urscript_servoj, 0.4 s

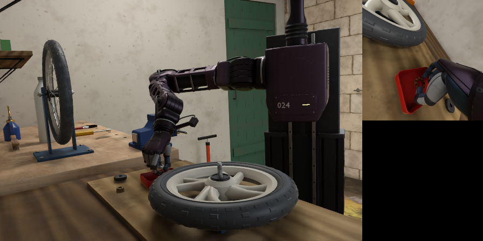R joints 106 91 -126 132 46 -51 55, 390 -308 38, 0 0 -100, 100 3 0, 14, tips 14 20 91, 15 57 92, 5 37 57, -8 35 50, -18 34 46. Torso joints 636. Base. Camera 1036 119 278, -87 -48 -12, -48 88 -6
servoj([1.8550, 1.5963, -2.1914, 2.3062, 0.8055, -0.8821, 0.9568])
rq_move(210)
set_thumb([0.014, 0.020, 0.091])
set_index([0.015, 0.057, 0.092])
set_middle([0.005, 0.037, 0.057])
set_ring([-0.008, 0.035, 0.050])
set_little([-0.018, 0.034, 0.046])
set_torso([0.636])
set_base([0.000, 0.000, 0.0000])

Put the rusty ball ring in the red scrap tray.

servoj([1.8135, 1.5787, -2.2195, 2.2831, 0.7420, -0.8267, 0.9920])
rq_move(224)
set_thumb([0.013, 0.022, 0.090])
set_index([0.015, 0.053, 0.090])
set_middle([0.005, 0.037, 0.056])
set_ring([-0.008, 0.035, 0.049])
set_base([0.000, 0.000, -0.0001])
